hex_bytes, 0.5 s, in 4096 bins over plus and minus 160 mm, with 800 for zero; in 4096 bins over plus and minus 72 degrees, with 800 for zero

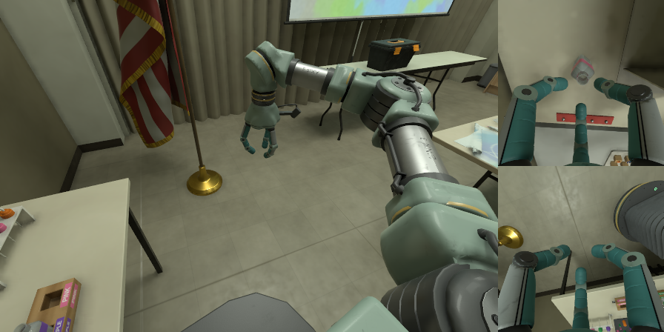R 38 377 533, 0 100 0, -44 0 -90, 35, tips 0 -26 146, 22 13 146, -22 13 146. L -696 522 -379, 0 100 0, 55 0 83, 43, tips 0 30 146, 26 -15 146, -26 -15 146. Base. Camera 660, 0 64 77, 100 0 0

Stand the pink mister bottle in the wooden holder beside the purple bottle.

800800800800800800C01800800800800800800800800800813849974800800800C2E8007CC8007CA81A801832818801800800800
